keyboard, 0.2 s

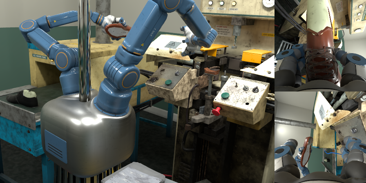R 252 155 1459, -28 20 94, 21 97 -14, 105, tips 0 -65 116, 15 63 118, -15 63 118. L -90 132 1657, 89 41 18, 45 -87 -21, 52, tips 0 40 115, 16 -34 117, -14 -36 117. Camera 1374, 1 29 96, 100 -4 0

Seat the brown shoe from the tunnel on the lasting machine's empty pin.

R> a9 r4 w7 i3 e4 j4 L> d46 r4 s6 k2 l4 x15
